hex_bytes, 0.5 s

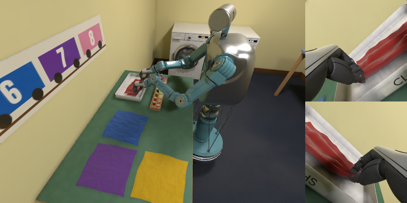R -84 780 1208, -32 94 8, -92 -33 22, 0, tips 15 43 124, 21 56 126, 4 60 124. L -130 779 1016, -31 95 8, 92 32 -22, 0, tips 16 -37 126, 21 -50 125, 3 -48 126. Base. Camera 818, 0 66 75, 100 -1 0

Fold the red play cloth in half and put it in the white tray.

8028A57967A7801800FFF8008008008008008008008008007F875A77086F7F5805FEB800800800800800800800800800800800800
